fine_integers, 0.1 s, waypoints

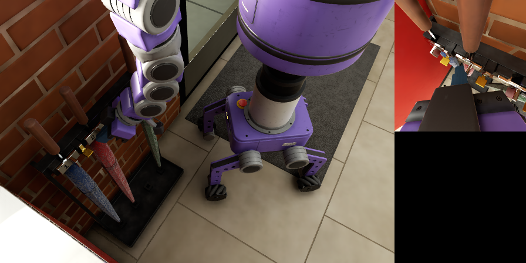R 550 222 682, 67 2 -74, 2 -100 0, 0. Base. Camera 335 637 1370, -4 -51 -86, -100 10 -1
55018,22157,68193,-29224,-283,-11236,0,0,0,0

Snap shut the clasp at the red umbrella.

52894,23367,68201,-29239,-264,-11236,0,20,-63,-6
